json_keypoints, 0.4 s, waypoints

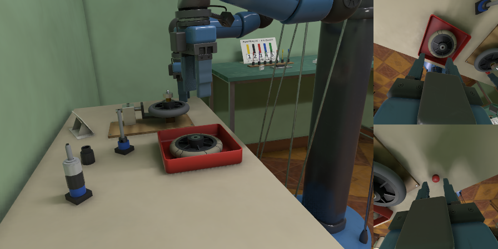R 377 -217 50, 0 0 -100, -57 -82 0, 38. L 500 129 165, 0 0 -100, 0 -100 0, 54. Base. Camera 754 642 298, -38 -86 -35, -90 42 -6
{"right": {"points": [377.1, -217.5, 170.1, 393.4, -193.4, 50.2, 360.1, -241.1, 50.1]}, "left": {"points": [500.3, 129.1, 284.8, 500.1, 91.9, 164.8, 500.1, 166.3, 164.7]}, "base": [0.0, 0.0, 0.000]}

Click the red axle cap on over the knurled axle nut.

{"right": {"points": [376.9, -217.7, 133.6, 393.2, -193.5, 13.6, 359.9, -241.2, 13.6]}, "left": {"points": [500.2, 129.1, 284.7, 500.2, 91.9, 164.7, 500.2, 166.3, 164.7]}}
